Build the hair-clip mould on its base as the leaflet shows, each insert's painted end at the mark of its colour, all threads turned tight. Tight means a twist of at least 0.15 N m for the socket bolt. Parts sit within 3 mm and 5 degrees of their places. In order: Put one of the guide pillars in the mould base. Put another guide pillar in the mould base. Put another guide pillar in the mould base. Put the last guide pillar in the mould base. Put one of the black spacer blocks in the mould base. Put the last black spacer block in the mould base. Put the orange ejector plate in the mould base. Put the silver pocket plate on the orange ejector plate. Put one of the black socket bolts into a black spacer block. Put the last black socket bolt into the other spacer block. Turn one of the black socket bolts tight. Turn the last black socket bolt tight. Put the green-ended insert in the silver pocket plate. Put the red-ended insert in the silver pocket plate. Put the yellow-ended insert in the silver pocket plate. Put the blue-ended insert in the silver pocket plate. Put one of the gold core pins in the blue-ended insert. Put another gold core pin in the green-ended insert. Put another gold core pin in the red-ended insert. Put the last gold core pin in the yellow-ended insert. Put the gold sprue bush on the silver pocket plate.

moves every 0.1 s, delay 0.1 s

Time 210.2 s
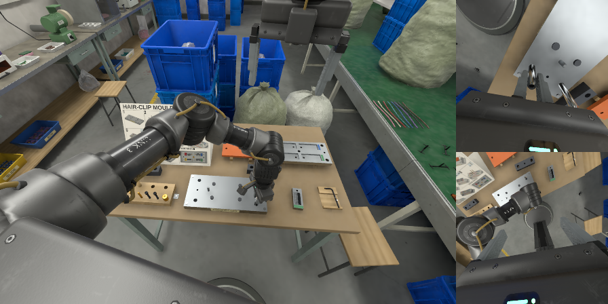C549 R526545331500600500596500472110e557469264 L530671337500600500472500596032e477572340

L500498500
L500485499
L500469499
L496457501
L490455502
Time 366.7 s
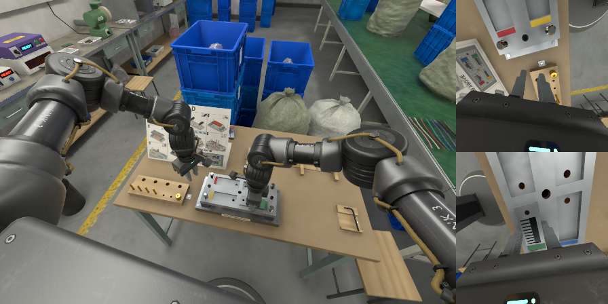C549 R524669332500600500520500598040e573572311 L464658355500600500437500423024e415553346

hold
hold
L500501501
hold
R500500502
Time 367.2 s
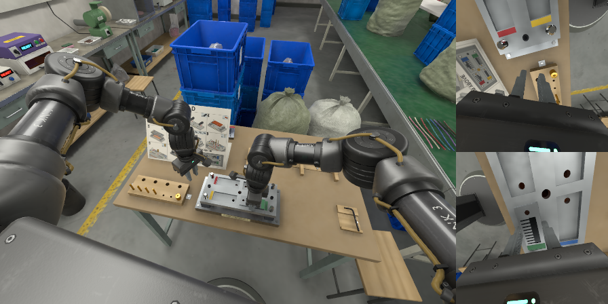C549 R524670332500600500520500598040e573572311 L464658355500600500437500423024e415553347

R500499502
hold
hold
hold
R500498501
R500497501
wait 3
R500500499
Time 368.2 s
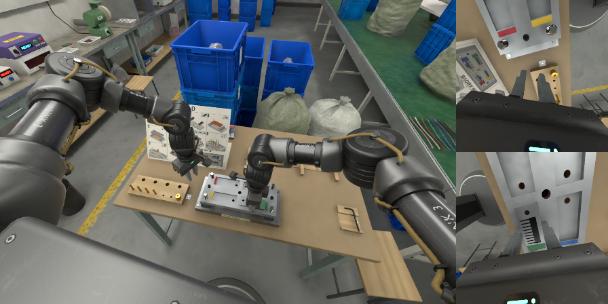C549 R524670332500600500520500598040e573572311 L464658355500600500437500423024e415553346

hold
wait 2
R500500499500500500512 L506492501500494500534
R500496499 L513485503500487500500
R502480499 L518479505500483500500
R506462496 L519478506500482500500
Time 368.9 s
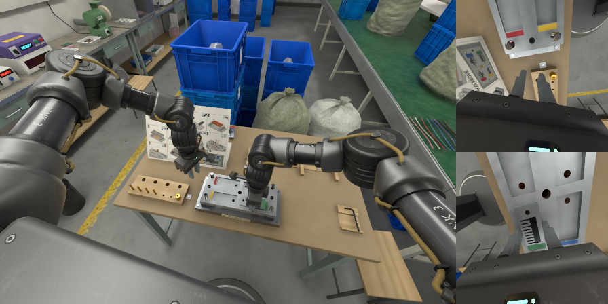C549 R524667331500600500520500598052e574571311 L468653356500600500449500414039e418550347

R519464486e528473500 L519477505500481500500
R532478473e536474497 L519478505500481500500
R541491464e544482492 L520478506500481500500
R545498461e548493487 L520478506500481501500
R545503461e548499484 L520477506500481501500
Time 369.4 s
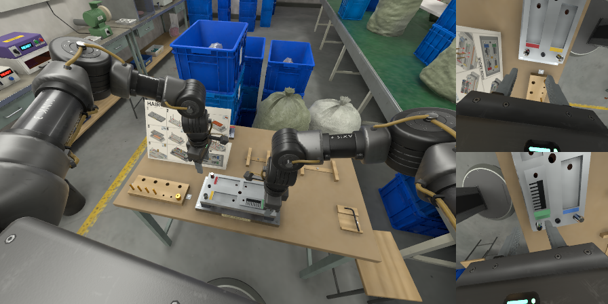C549 R540656318500600501520499598052e594560309 L478642359500600500481500402058e425544348

R545503461 L519478506500481500500
R544503461 L518478506500480500500
R544502462 L518478506500481500500
R540502465 L517480505500483500500e516484499
R535502469 L515483504500486500500e515481498
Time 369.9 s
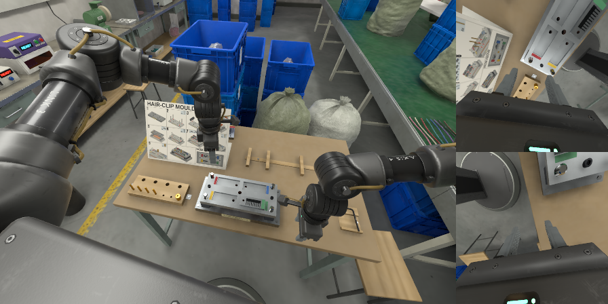C549 R563657299500600500520500598052e617561297 L487630362500600500515500401058e433538348

R521502481 L509489503500491500500e510486498
hold
R499500500
hold
hold
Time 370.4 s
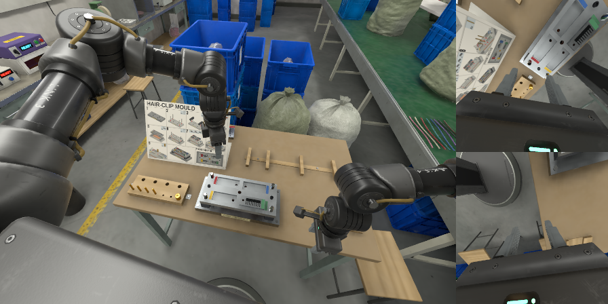C549 R568657294500600500520500598052e623561293 L490628363500600499523499403058e436534348

hold
R502500499 L502499498
R502500500
hold
L500500500
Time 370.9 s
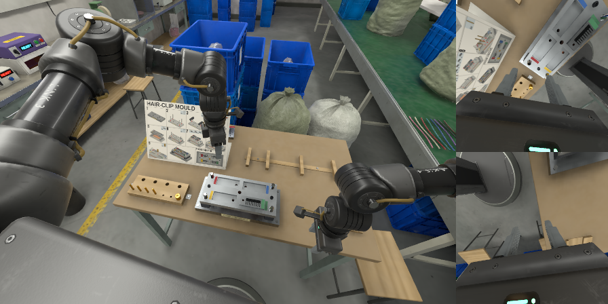C549 R568658295500600500520500598052e622561293 L490627363500600500522500403058e435534348

hold
hold
R500497499e499496500 L500497500e500497500
R500491500e500490500 L500491500e500490500
R500483500e500482500 L499483500e500483500
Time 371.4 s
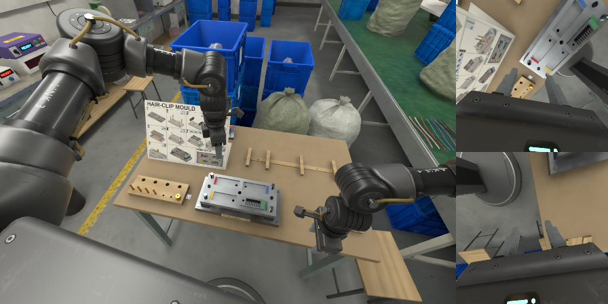C549 R568658295500600500520500598052e622561293 L490628363500600499522499403058e435535348

R500478500e500478500 L499478499e500479500
R500478499e500478500 L500478499e500478500
R500484499e500484500 L500484499e500484500
L500493500
hold
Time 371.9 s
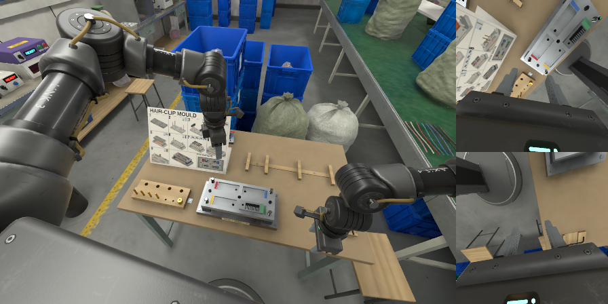C549 R568658295500600500520500598052e622561294 L490628363500600500522500403058e435535348

hold
hold
hold
B501500501
B504500507
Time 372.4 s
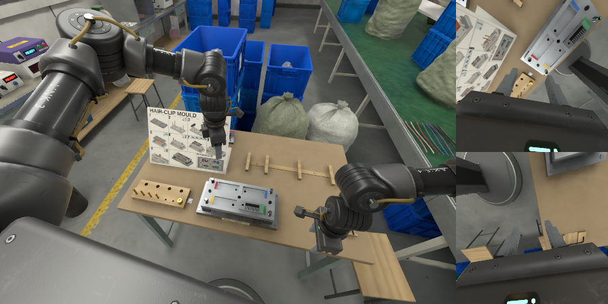C549 R568658295500600500520500598052e622561293 L490627363500600500522500403058e435535348

B510500517
B517500530
R498500503 L499501503 B524501542
L498501503 B530502553
R498500503 B535502562
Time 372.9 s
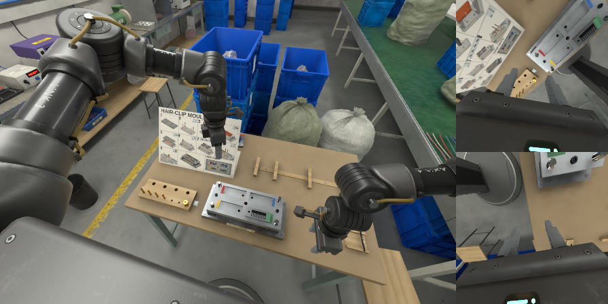C549 R568657295500600500520500598052e622561294 L489627363500600500522500403058e435534349

B539503567
L499500500 B543503574
B546503578
R499500501 B548504581
B549504584
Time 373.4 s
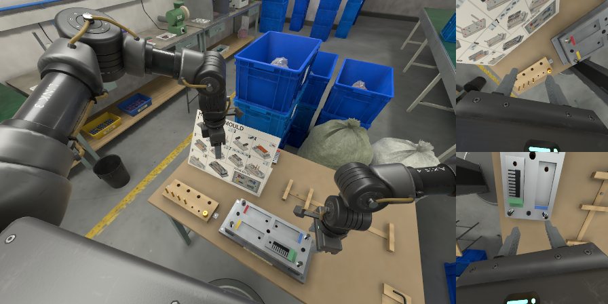C549 R568658295500600500520500598052e622561294 L489627363500600500522500403058e435534348

L498501501 B548504582
B546504578
B544504575
B540503567
R500499498 B535503558
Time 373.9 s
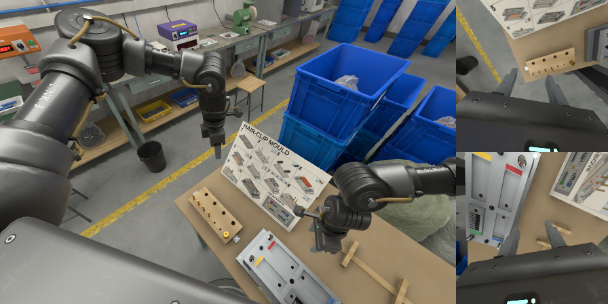C549 R568658295500600500520500598052e622561293 L489628363500600499522499403058e435534348

B530502550
B525502540
L501498498 B518501529
R501500498 B511501518
hold
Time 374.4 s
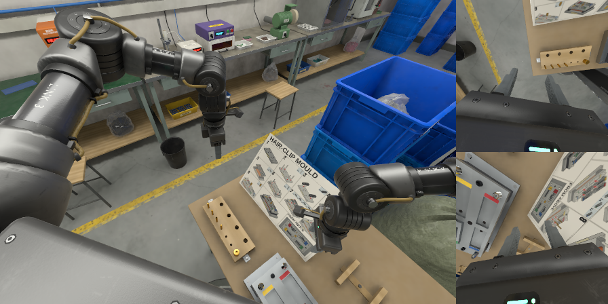C550 R568658294500600500520500598052e622561292 L490628363500600499522499403058e435534347

L502498497 B501501497
R501499497 B499501487
B500501477
B500501467
L501501501 B500501458
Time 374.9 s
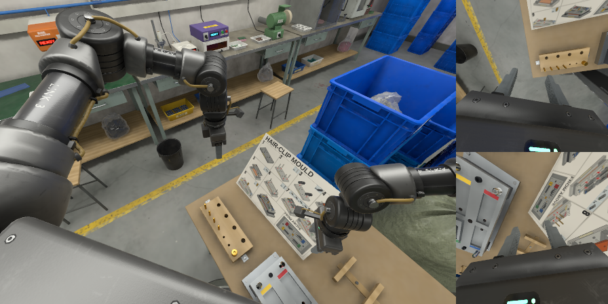C549 R569657295500600500520500598052e623561294 L490627363500600500522500403058e436534348

L502500500 B500501449
B500501442
R501500498 B500501435
L501500499 B500501428
R501500499 B500501423
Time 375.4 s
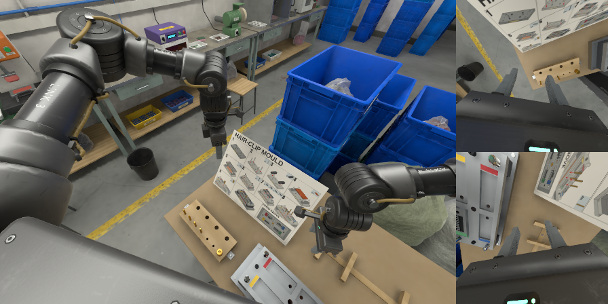C549 R569658294500600500520500598052e623561293 L490627363500600500522499403058e436534348

L501500500 B500501420
B501501418
B501501415
B501501413
B500501415
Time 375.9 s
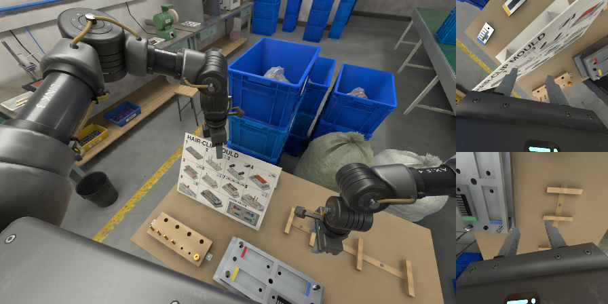C549 R569658294500600500520500598052e623561293 L490627363500600499522499403058e436534348

B501501417
B501501421
B501501424
B501501429
B501501436
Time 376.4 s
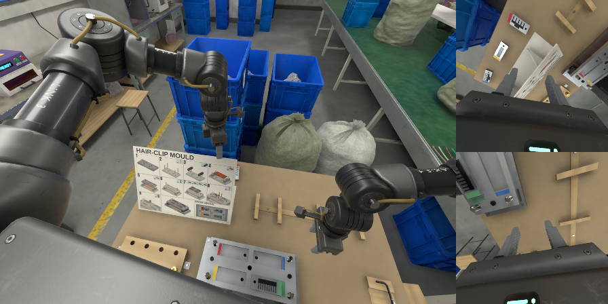C549 R569658294500600500520500598052e623561293 L490627363500600499522499403058e436534348

B501501444
B501501450
L498500500 B501501459
R498499500 B501501468
L498500500 B500501478
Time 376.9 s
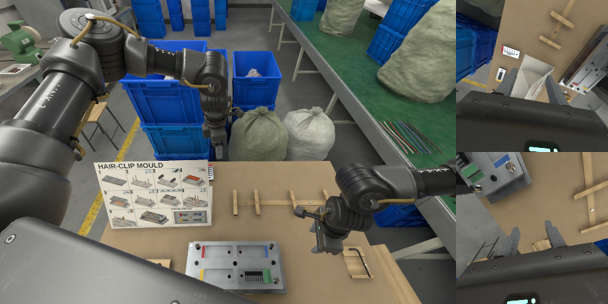C549 R568658294500600500520500598052e622561293 L490627363500600500522500403058e435535348

B500501487
R499500501 L498500500
hold
hold
hold
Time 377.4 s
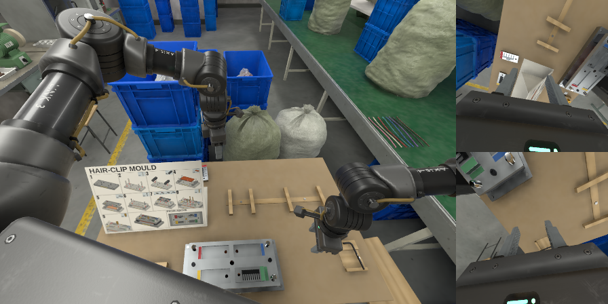C549 R568657295500600500520500598052e623561293 L490627363500600500522500403058e436535348

hold
hold
hold
hold
L493508506500488500500 B500500500
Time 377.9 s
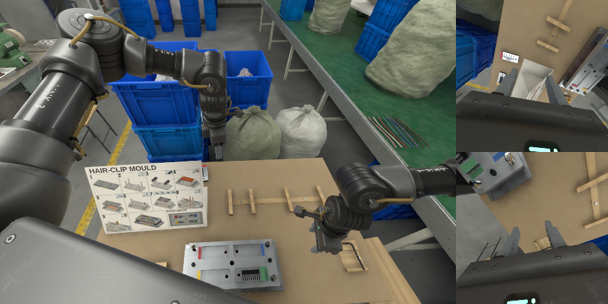C549 R568658295500600500520500598052e622561293 L490627363500600500522500403058e435535348

L487516513500475500500
L482524518500466500500
L481527520500463500500
L480529520500462500500
L481529519500462500500
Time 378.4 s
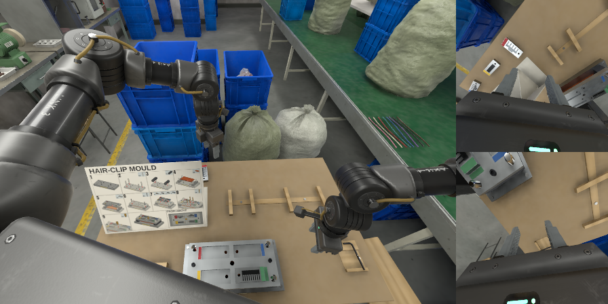C549 R568657295500600500520500598052e623561293 L481639371500600499571499430058e430545349

L481530519500462500500
L480532519501462501500
L481536519501463501500
L482542518500465500500
L485548515500471500500
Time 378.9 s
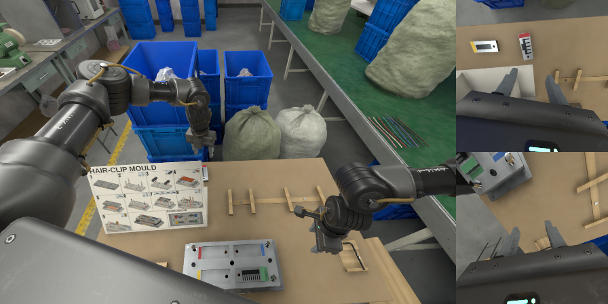C549 R568657295500600500520500598052e622561293 L471657381500600499599500490058e428561349

L488551511501477500500
L492554508501483500500
L495553506501488500500
L498545503501494500500
L500534501501498500500
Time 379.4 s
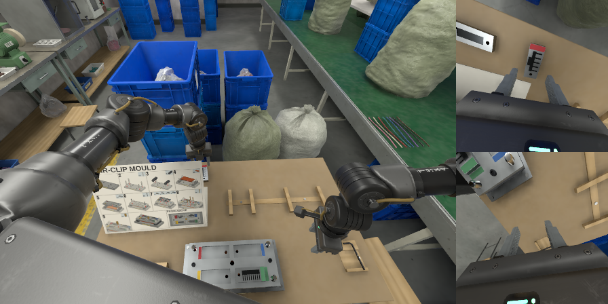C549 R568657295500600500520500598052e622561293 L467684385500600499598500519058e435580346

L501519501
hold
L500500500
hold
hold
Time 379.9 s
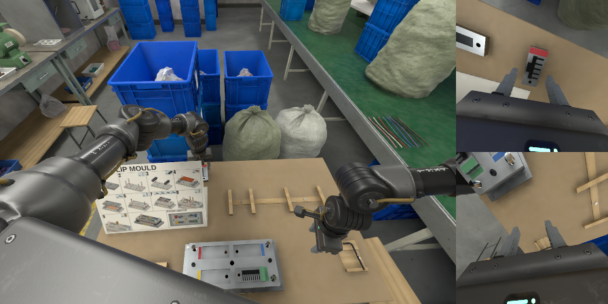C549 R568657295500600500520500598052e622561293 L467689385500600500598500519058e438583345

hold
L500499501
hold
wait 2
L501506500
L502511500500501500500
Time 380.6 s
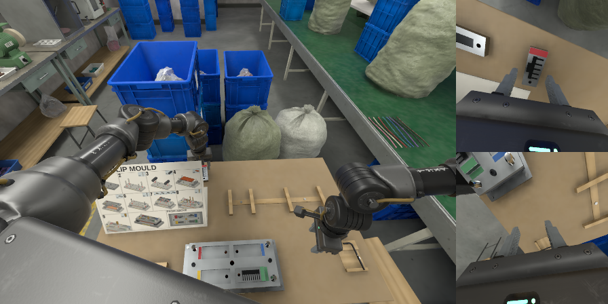C549 R568657295500600500520500598052e622561293 L467688386500600500598500519058e438584344

L502514500500502500500
L502514500500502500500
L501517500
L501517500
L500511500
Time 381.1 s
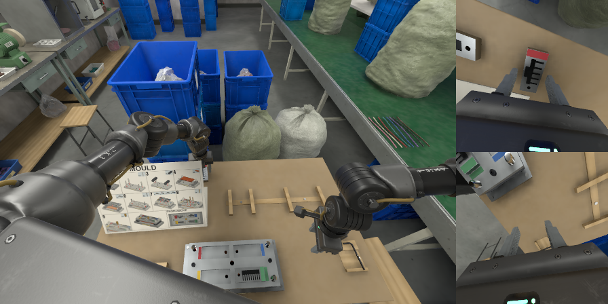C549 R568657295500600500520500598052e622561293 L468696386500600500599500517058e445590342

hold
hold
hold
L500500499500500500460
L500500500500500500460
